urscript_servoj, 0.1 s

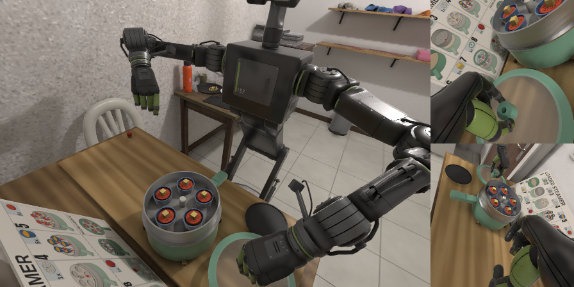R joints 93 66 -76 118 104 -67 -8, 414 -189 1067, 0 0 -100, 50 87 0, 27, tips 16 18 107, 16 76 108, 6 43 74, -10 40 66, -21 39 59. L joints 82 60 -92 86 102 -45 -26, 549 289 905, 2 0 -100, -71 71 -1, 16, tips 16 -26 124, 15 -68 125, 6 -46 62, -10 -43 56, -22 -42 51. Torso joints 421. Base. Camera 772 302 1378, -67 -45 -59, -60 80 8
servoj([1.6168, 1.1590, -1.3308, 2.0580, 1.8090, -1.1677, -0.1400]) # right
rq_move(184) # right
set_thumb([0.016, 0.018, 0.107]) # right
set_index([0.016, 0.076, 0.108]) # right
set_middle([0.006, 0.043, 0.074]) # right
set_ring([-0.010, 0.040, 0.066]) # right
set_little([-0.021, 0.039, 0.059]) # right
servoj([1.4225, 1.0484, -1.6124, 1.5034, 1.7772, -0.7769, -0.4578]) # left
rq_move(212) # left
set_thumb([0.016, -0.026, 0.124]) # left
set_index([0.015, -0.068, 0.125]) # left
set_middle([0.006, -0.046, 0.062]) # left
set_ring([-0.010, -0.043, 0.056]) # left
set_little([-0.022, -0.042, 0.051]) # left
set_torso([0.421])
set_base([0.000, 0.000, 0.0000])

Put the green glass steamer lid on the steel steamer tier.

servoj([1.6144, 1.1603, -1.3323, 2.0596, 1.8066, -1.1646, -0.1406]) # right
rq_move(182) # right
set_thumb([0.017, 0.018, 0.107]) # right
set_index([0.016, 0.076, 0.107]) # right
set_middle([0.006, 0.043, 0.073]) # right
set_ring([-0.010, 0.040, 0.065]) # right
set_little([-0.021, 0.040, 0.060]) # right
servoj([1.5346, 1.0677, -1.6024, 1.5374, 1.7940, -0.8821, -0.4105]) # left
rq_move(253) # left
set_thumb([0.017, -0.039, 0.121]) # left
set_index([0.017, -0.055, 0.122]) # left
set_middle([0.006, -0.045, 0.063]) # left
set_little([-0.022, -0.042, 0.052]) # left
set_torso([0.422])
set_base([0.000, 0.000, -0.0003])
